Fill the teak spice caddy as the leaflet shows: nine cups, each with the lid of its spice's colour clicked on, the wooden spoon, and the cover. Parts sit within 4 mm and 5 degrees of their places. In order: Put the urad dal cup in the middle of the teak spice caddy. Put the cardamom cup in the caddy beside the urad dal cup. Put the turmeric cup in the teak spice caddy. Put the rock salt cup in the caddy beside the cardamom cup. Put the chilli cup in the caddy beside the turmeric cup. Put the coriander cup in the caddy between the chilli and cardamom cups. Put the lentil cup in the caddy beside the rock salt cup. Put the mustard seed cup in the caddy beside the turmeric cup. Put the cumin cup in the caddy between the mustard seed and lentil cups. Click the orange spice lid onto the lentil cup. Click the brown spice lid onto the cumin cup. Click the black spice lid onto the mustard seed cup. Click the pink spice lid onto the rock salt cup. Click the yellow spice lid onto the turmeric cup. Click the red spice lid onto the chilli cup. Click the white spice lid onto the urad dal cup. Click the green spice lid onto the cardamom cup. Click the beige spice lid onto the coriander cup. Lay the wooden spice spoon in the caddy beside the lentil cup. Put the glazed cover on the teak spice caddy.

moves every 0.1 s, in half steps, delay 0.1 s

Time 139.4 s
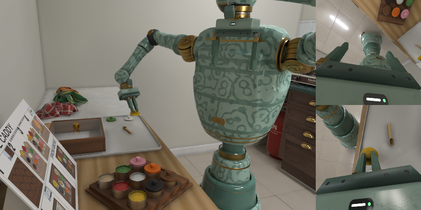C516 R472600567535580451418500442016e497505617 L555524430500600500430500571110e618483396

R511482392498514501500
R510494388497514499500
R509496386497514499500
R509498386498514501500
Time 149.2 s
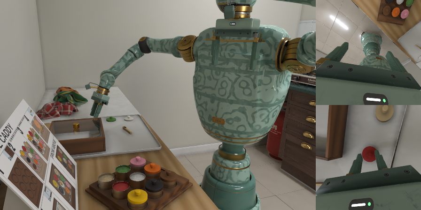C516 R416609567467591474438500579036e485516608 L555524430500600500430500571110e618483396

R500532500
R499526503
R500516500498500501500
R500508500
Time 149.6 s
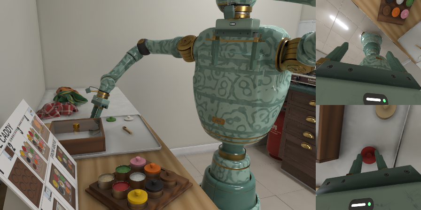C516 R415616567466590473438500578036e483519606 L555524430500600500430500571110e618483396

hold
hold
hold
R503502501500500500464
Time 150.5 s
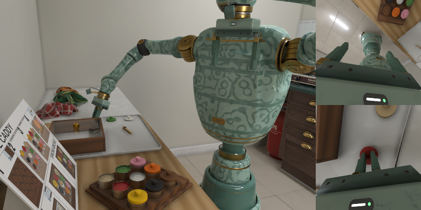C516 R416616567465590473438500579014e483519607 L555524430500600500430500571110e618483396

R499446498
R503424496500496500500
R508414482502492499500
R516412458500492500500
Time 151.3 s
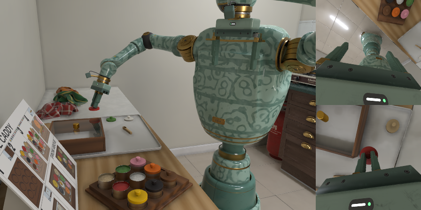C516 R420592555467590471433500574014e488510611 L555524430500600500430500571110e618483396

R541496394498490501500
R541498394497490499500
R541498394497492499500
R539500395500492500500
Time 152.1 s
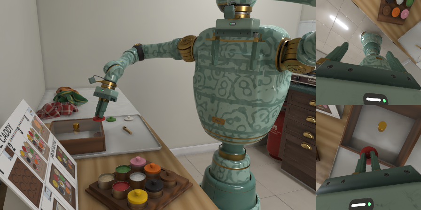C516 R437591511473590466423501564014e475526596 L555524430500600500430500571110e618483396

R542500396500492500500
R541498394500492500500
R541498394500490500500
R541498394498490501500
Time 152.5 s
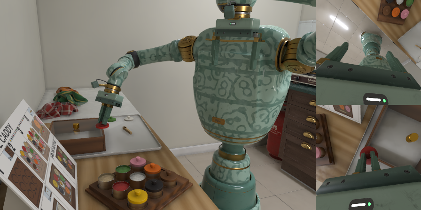C516 R446591486475590464419500558014e467536574 L555524430500600500430500571110e618483396

R542498396498492501500
R542498396498492501500
R540498397500490500500
R539498395500490500500
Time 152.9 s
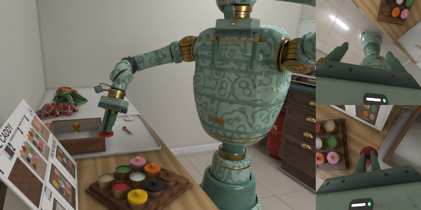C516 R455591464477590463415500553014e465541554 L555524430500600500430500571110e618483396

R542498396500490500500
R542498396498490501500
R542498396498492501500
R542500396498492501500e528490399
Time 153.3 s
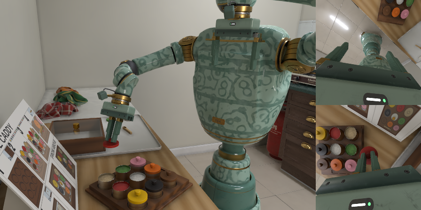C516 R462591445480590462412500547014e467542537 L555524430500600500430500571110e618483396

R540504397498490501500e533482401
R538512398498490501500
R535524409498492501500
R530534425498492501500
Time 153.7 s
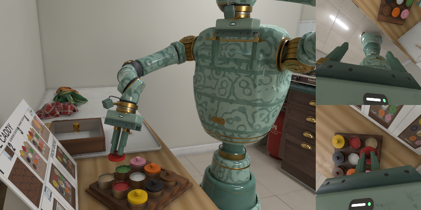C516 R470593423482590460409500542014e475540516 L555524430500600500430500571110e618483396

R521536446498494501500
R513532466498496501500
R507524483
R502512495
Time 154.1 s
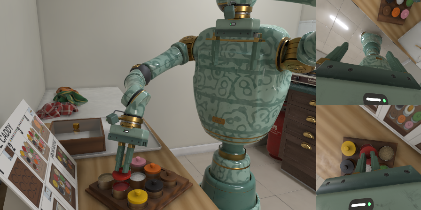C516 R475599410484590459407500537014e484543504 L555524430500600500430500571110e618483396

R500502500
hold
hold
hold
R497504490
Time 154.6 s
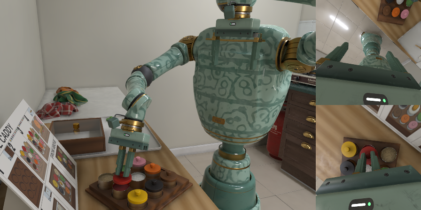C516 R476601409484590459407500537014e485544503 L555524430500600500430500571110e618483396

R494510485
R498518488
R500522496500500500500
R500520500
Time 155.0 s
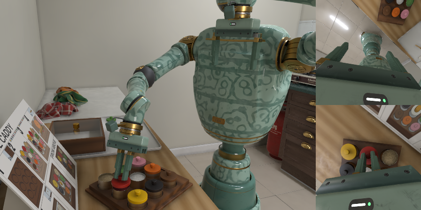C516 R475604407484590459407500537014e489545501 L555524430500600500430500571110e618483396

R498516501
R500512500
R501512502
R501516502
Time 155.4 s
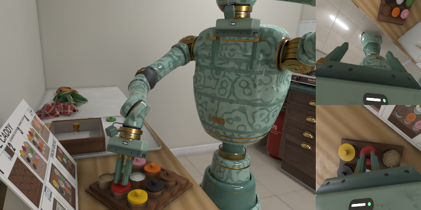C516 R475606407484590459407500537014e489546500 L555524430500600500430500571110e618483396

R501518502
R501518502
hold
hold
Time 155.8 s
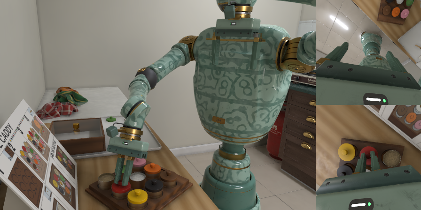C516 R475607407484589459407500537014e490546500 L555524430500600500430500571110e618483396

R498508501
R498502501502500499514
R498500501
hold
hold
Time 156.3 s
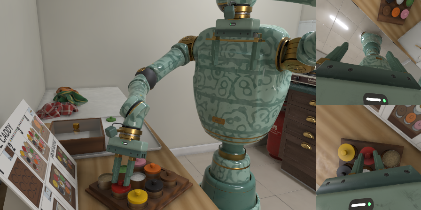C516 R475607407484590459407500537028e489546500 L555524430500600500430500571110e618483396

R503496501
R501480502
R498464510
R495464541500504500500
R493480576502506499500e437486568
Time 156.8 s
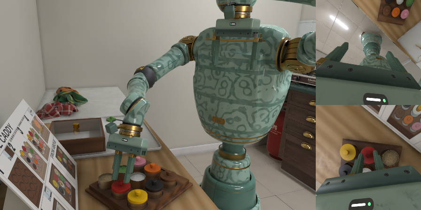C516 R475603407484590459407500537028e487544501 L555524430500600500430500571110e618483396

R489492603504508498500e431486587
R489498615505510497500
R492502620505510497500
R492502620505510497508
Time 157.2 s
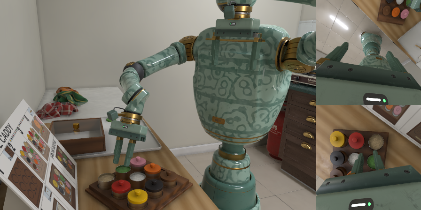C516 R472600429482591462410500543028e472541524 L555524430500600500430500571110e618483396

R490502621505510497500
R489502619504510495500
R489502619504510495500
R491502618505510497500
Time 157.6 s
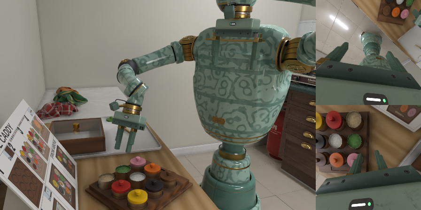C516 R471600451481592465413500549036e466541540 L555524430500600500430500571110e618483396

R492500620505510497500
R492500620505510497500
R489502619505510497500
R489502619505510497500
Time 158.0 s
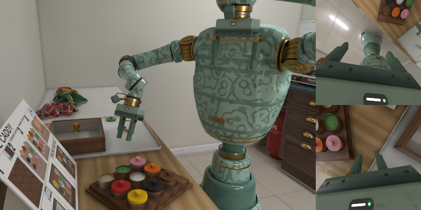C516 R468600478480593469417500555036e466537567 L555524430500600500430500571110e618483396

R490502621504510495500
R492500620504510495500
R491500618505510497500
R491500618504510498500
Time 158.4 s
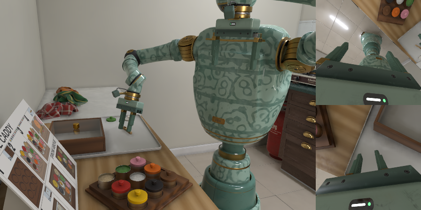C516 R467600500480594473420500561036e470532584 L555524430500600500430500571110e618483396

R491502618504510498500
R491502618504510495500
R490500617504510495500
R491500618504510498500
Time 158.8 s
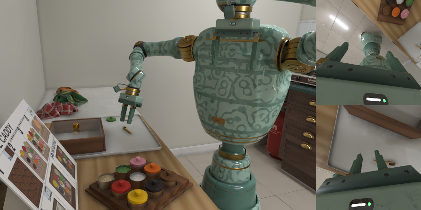C516 R464601527480595477426500567036e484517607 L555524430500600500430500571110e618483396

R492500617504508498500e570442558
R492500617504510495500e570448551
R490500617504510495500e567452541
R491502618503510496500
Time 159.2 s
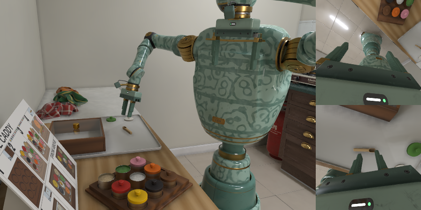C516 R463600549480596480430500571036e495508616 L555524430500600500430500571110e618483396

R492508617503510496500
R492516613503510496500
R493526597504508498500
R494534578504506498500
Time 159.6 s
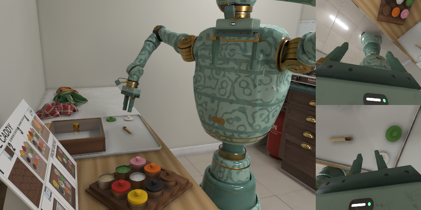C516 R460602573481597483435501576036e506499621 L555524430500600500430500571110e618483396

R497534554504506498500
R498528535
R500516516
hold
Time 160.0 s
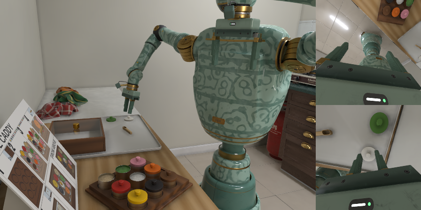C516 R459609586481597485438500579036e505500621 L555524430500600500430500571110e618483396

hold
hold
hold
R506508499
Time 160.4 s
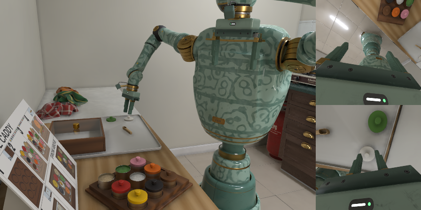C516 R459610586481597486438500579036e505500621 L555524430500600500430500571110e618483396

R512516496497500499500
R511522494
R506524499
R504522498
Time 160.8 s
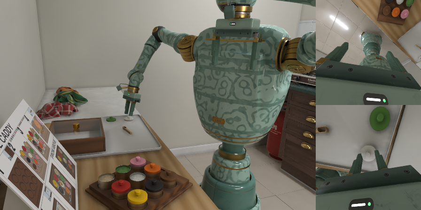C516 R461613585481597484438501579036e504502620 L555524430500600500430500571110e618483396

R502518499
R500510500
R501506502
hold
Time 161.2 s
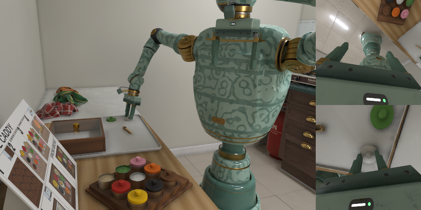C516 R461616585481597484438501579036e502504620 L555524430500600500430500571110e618483396

hold
hold
R500500500500500500464
hold
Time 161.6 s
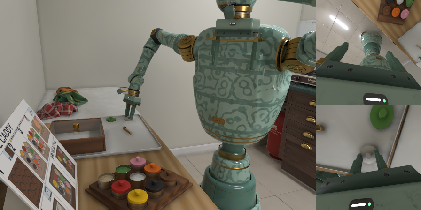C516 R461617585481597485438500579018e502504620 L555524430500600500430500571110e618483396

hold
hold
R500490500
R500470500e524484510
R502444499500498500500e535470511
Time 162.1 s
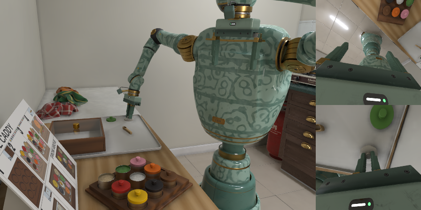C516 R461615585481597485438501579014e504502621 L555524430500600500430500571110e618483396

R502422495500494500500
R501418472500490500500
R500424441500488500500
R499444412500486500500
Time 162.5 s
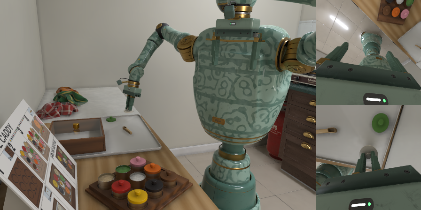C516 R461602583481597484435500576015e510495622 L555524430500600500430500571110e618483396

R498468394498486501500
R500488385498488501500
R500498382500488500500
R499500383500486500500
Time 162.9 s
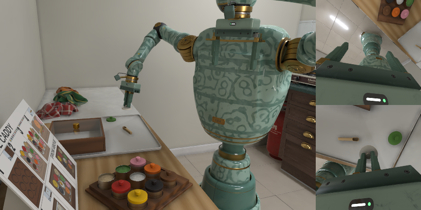C516 R461594562483597482428500570014e504497619 L555524430500600500430500571110e618483396

R499498383498486501500
R501498384498488501500
R504498384498488501500
R504500384498486501500
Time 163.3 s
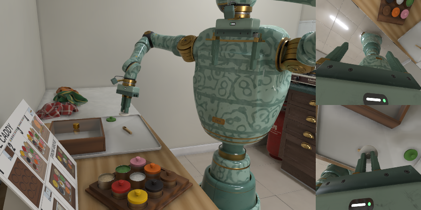C516 R461594538485597481422500562014e488510611 L555524430500600500430500571110e618483396

R508498383498486501500
R510498383500488500500
R513498384500488500500e448568403
R516498385499488503500e454554397
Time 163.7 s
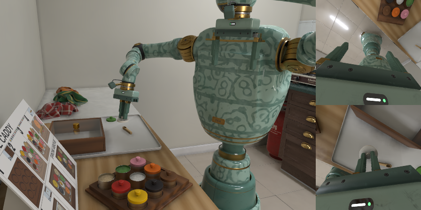C516 R463594514487597479416501555014e475527596 L555524430500600500430500571110e618483396

R518498386499486503500
R521500387498486501500
R524500388500486500500
R527498388500488500500
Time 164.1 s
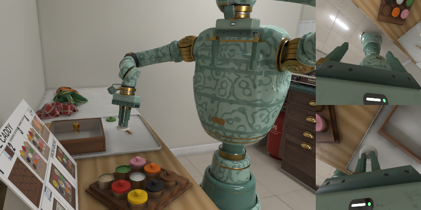C516 R467594487489597478411501545014e466539568 L555524430500600500430500571110e618483396

R529498389498488501500
R532498390498486501500
R535498391498486501500
R535498391498488501500
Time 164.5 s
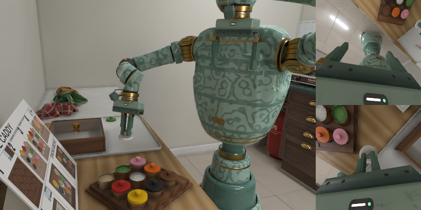C516 R472594467491597477407500538014e465541550 L555524430500600500430500571110e618483396

R535498391498488501500
R535502391498486501500
R535506391498486501500
R532516399498488501500
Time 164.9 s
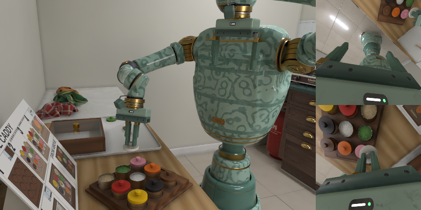C516 R479594444493597477404500529014e470542527 L555524430500600500430500571110e618483396

R527524415498490501500
R519528438498492501500
R512528459
R507522478497498499500
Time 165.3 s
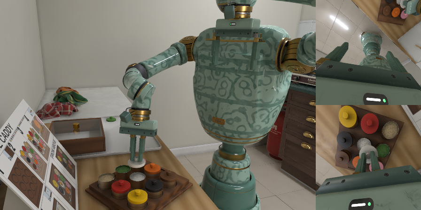C516 R485599425495597477402500521014e479543510 L555524430500600500430500571110e618483396

hold
hold
hold
hold
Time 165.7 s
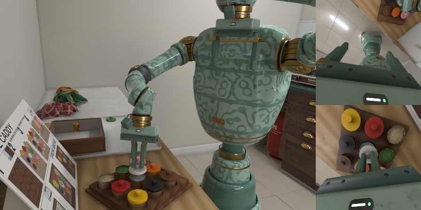C516 R486602422496597476402501521014e482544508 L555524430500600500430500571110e618483396

R502504490
R501512481
R503520485
R502524495
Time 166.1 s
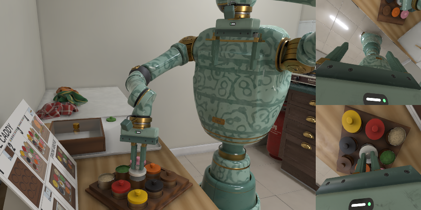C516 R486603420496597476402501521014e484545505 L555524430500600500430500571110e618483396

R500520500e505502497
R500516500e503496496
R500512500
R501514502
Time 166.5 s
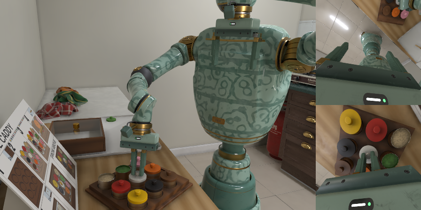C516 R486607420496597475402501521014e485545504 L555524430500600500430500571110e618483396

R501518502
R501520502
R501520502
hold
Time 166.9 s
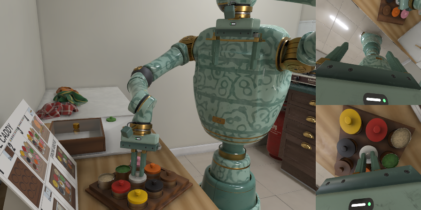C516 R486607420495597475402501521014e485545504 L555524430500600500430500571110e618483396

hold
R500510500
R500502500502500499514
R500500500
hold
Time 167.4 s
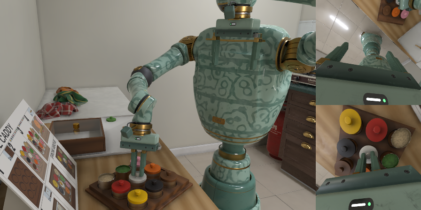C516 R486607420496597476402501521014e485545504 L555524430500600500430500571110e618483396

hold
R501496502
R501480502
R497462506
R489456531500504500500
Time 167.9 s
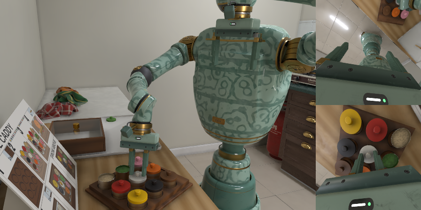C516 R486606420496597476402501521028e484544504 L555524430500600500430500571110e618483396

R482464560500508500500
R472478588500510500500
R469490603500512500508
R468498610502514499500
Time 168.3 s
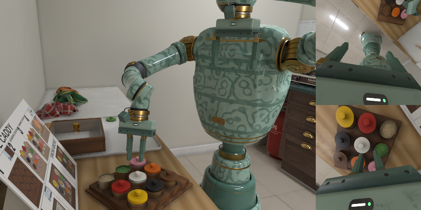C516 R483598430494597475403500525028e476541515 L555524430500600500430500571110e618483396

R468500610502514499500
R466500611502512499500
R466502611502512499500
R466502611502514499500
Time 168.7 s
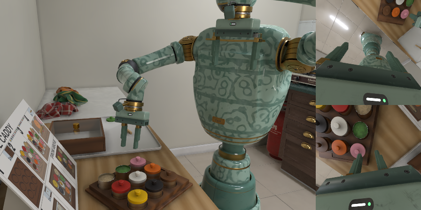C516 R475598455491597476406500535036e466540542 L555524430500600500430500571110e618483396

R468502610502514499500
R468500610502514499500
R468500610502512499500
R466500611502512499500
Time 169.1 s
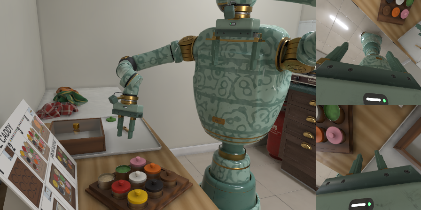C516 R469598475490597477410500543036e465539559 L555524430500600500430500571110e618483396

R466500611502514499500
R466500611502514499500
R468500610502512499500
R467500608500512500500
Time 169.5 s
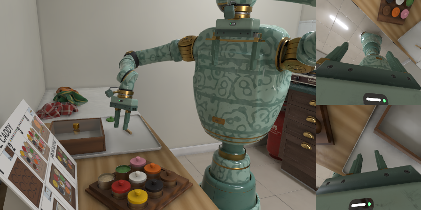C516 R461598501488597479415500552036e470531586 L555524430500600500430500571110e618483396

R467500608500514500500
R468500610502514499500
R468500610502512499500
R468500610502512499500
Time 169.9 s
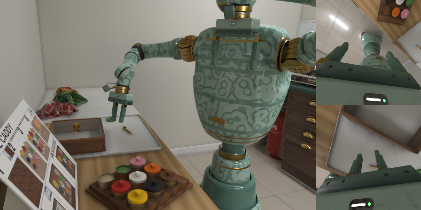C516 R455598521486597480419500559036e477523599 L555524430500600500430500571110e618483396

R467500608500512500500
R469500607500512500500
R468500610500514500500
R468502610502514499500
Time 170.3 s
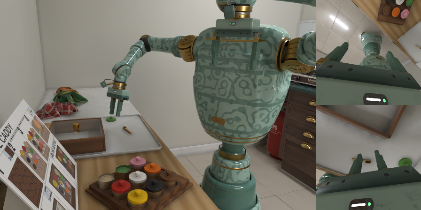C516 R448598543484597481425500566036e487512610 L555524430500600500430500571110e618483396

R469506607502512499500e536474524
R469514607502512499500e532484522
R471524602500512500500
R475536586501512502500
